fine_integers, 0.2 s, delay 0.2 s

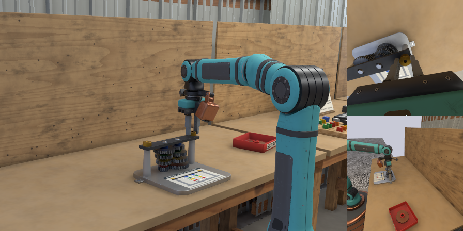R 578 -202 140, 0 0 -100, -13 -99 0, 29. Camera -459 1051 525, 66 -73 -20, -74 -67 3
57755,-20226,13996,31337,-2062,-37,2860

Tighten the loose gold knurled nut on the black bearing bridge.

57716,-20231,13938,31325,-2228,-52,3860
